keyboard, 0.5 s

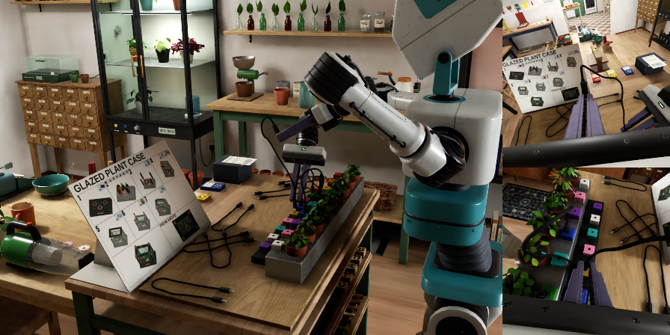R 119 627 1488, -23 78 -59, -93 0 36, 12. L 76 405 1399, -76 54 37, 48 7 88, 4. Base. Camera 721, -1 33 94, 100 3 0

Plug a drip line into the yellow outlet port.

R> f11 x12 L> x3
